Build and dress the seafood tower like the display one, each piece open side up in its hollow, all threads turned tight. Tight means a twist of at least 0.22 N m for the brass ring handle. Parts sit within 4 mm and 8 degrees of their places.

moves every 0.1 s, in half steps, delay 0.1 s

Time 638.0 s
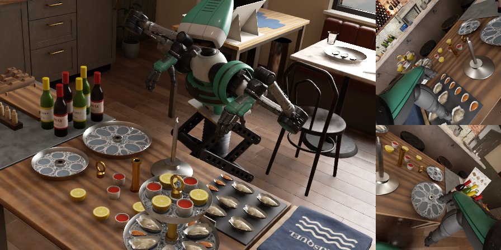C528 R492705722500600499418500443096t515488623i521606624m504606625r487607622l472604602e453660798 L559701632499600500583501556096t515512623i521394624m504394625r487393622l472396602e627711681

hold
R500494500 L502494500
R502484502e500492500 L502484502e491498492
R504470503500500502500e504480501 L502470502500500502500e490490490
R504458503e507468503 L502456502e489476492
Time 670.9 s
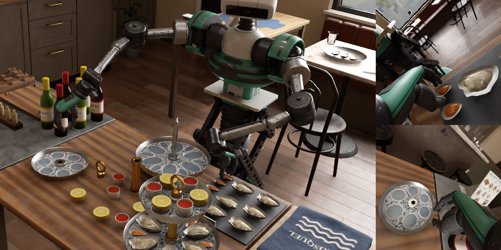C528 R402730662500600500408500460016t515531624i524562625m507562625r490540566l479539560e457660748 L563760643501600500439500421034t515478624i523429625m506429625r490460566l478461559e617675630

hold
L502502500
hold
hold
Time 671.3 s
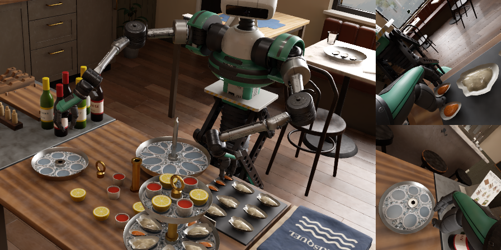C528 R402730662500600500408500460016t515531624i524562625m507562625r490540566l479539560e457660748 L563760643500600500439500421034t515478624i523429625m506429625r490460566l478461559e618675630

L500498500i501499500
L500496500t501500500
L500496500
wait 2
Lt500497500i500503500m500502500
Lt499495500i500505500m500505500
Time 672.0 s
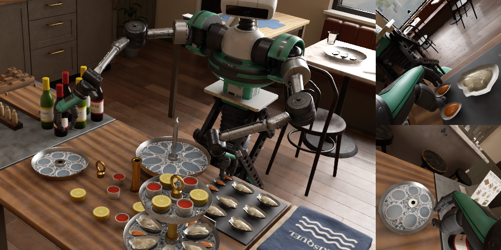C528 R402730662500600500408500460016t515531624i524562625m507562625r490540566l479539560e457660748 L563760644500600500439500421034t516478624i524429625m506429625r490460566l478461559e618675630

Li500505500
Lt500496500i500505500m500505500
Lt500496500i500505500m500505500
Lt500501500i499501500m500502500
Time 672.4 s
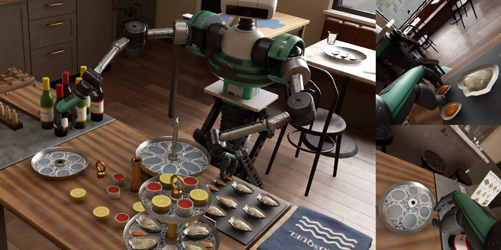C528 R402730662500600500408500460016t515531624i524562625m507562625r490540566l479539560e457660748 L563760643500600500439500421024t515474625i524435626m506435625r490460566l478461559e618675630

Lt501495499i499502499m500501499r500500499
Lr500500498l501500498
Lt501493499i500503500m500501500r500500497
Lt500494499i500503500m500502500r500500497l501500497
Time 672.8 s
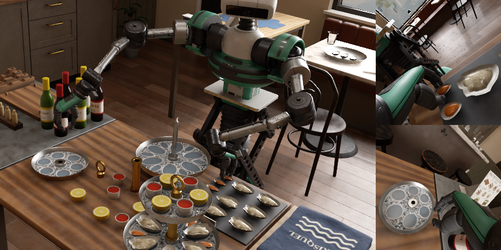C528 R402730662500600500408500460016t515531624i524562625m507562625r490540566l479539560e457660748 L563760643500600500439500421024t515473625i524435625m506435625r490460565l479461558e618675630

Lt500495499
Lm500503499r500499498
hold
hold
hold
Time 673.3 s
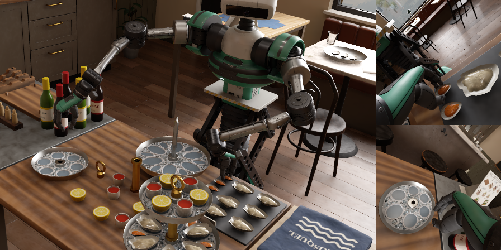C528 R402730662500600500408500460016t515531624i524562625m507562625r490540566l479539560e457660748 L563760644500600500438500421024t515473625i524435626m507435625r490459561l479461556e618675630

hold
hold
L502502500
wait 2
L500500500
L500488500500498500500
L498468500500496500500
L493450497500482500500
L487446493500462500500e521476496
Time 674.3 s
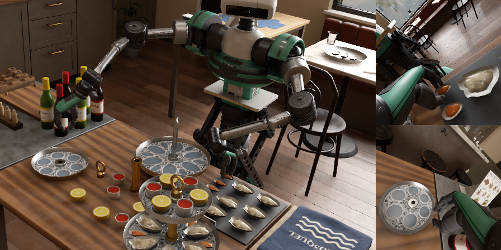C528 R402730662500600500408500460016t515531624i524562625m507562625r490540566l479539560e457660748 L563756643500600500441500419024t515473625i524435626m507435625r490459561l479461556e620673629

L481450492500450500500e525478497
L478456490500444500500e527482499
L478462490500440500500
L478462490500440500500
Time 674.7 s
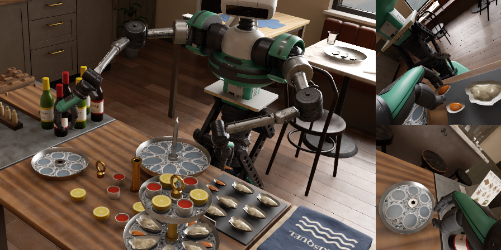C528 R402730662500600500408500460016t515531624i524562625m507562625r490540566l479539560e457660748 L558744641500600499480499402024t515473625i524435626m507435625r490459561l479461556e626669629

L477468492500442500500
L474472489500442500500
L472476488500442500500
L470480488500442500500e524488503
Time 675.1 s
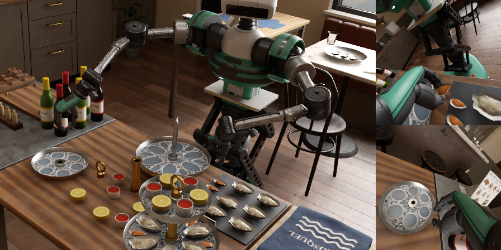C528 R402730662500600500408500460016t515531624i524562625m507562625r490540566l479539560e457660748 L553739639501600500518500402024t515473625i524435626m507435625r490459561l479461556e632668630

L468484486500442500500e522486502
L466486485500442502500e520490504
L464488485500442502500
L464494485500442500500
